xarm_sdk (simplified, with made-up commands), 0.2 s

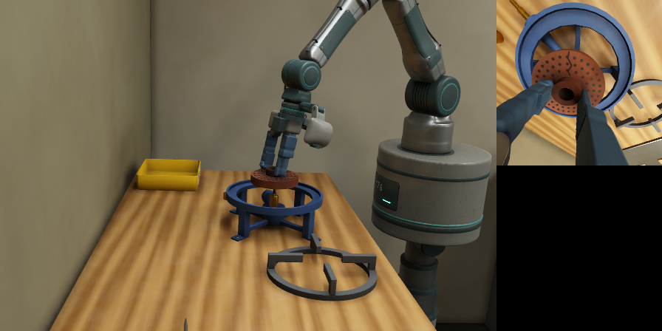R 586 194 154, 20 7 -98, -33 94 0, 44. Camera 1029 1441 522, -27 -93 -26, -96 27 4
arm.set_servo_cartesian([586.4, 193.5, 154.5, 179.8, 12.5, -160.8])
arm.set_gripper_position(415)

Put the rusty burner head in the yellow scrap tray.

arm.set_servo_cartesian([602.3, 164.0, 167.1, 179.9, 12.5, -164.3])
arm.set_gripper_position(323)
